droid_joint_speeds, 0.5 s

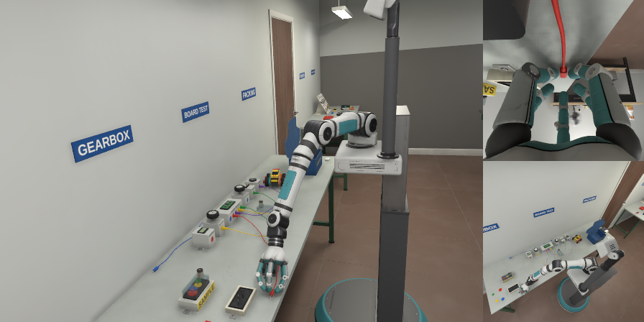R joints -63 79 65 -89 -19 29, 329 723 30, -4 65 -76, -62 58 53, 36, tips 0 -26 147, 25 -8 146, 16 21 147, -15 21 146, -24 -8 146. Torso joints 833. Base. Camera -27 1761 843, 37 -89 -28, -93 -36 -8

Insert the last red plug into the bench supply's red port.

[0.00, 0.02, -0.01, 0.03, 0.00, -0.04, 0.85, 0.000, 0.015, 0.001, -0.012, 0.004, 0.000, -0.010, -0.014, -0.002, 0.008, -0.011, -0.001, 0.013, 0.004, -0.002, 0.000, 0.000, 0.000, 0.000]
